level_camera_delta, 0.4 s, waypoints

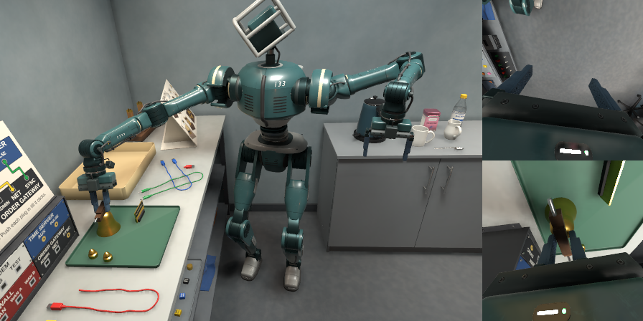R -506 653 875, 2 96 -27, 100 0 6, 26. L 451 514 927, 0 100 0, 95 0 -32, 110. Base. Camera 750, -2 49 87, 100 4 0

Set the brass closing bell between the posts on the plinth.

R500494501500500500474 B500500500
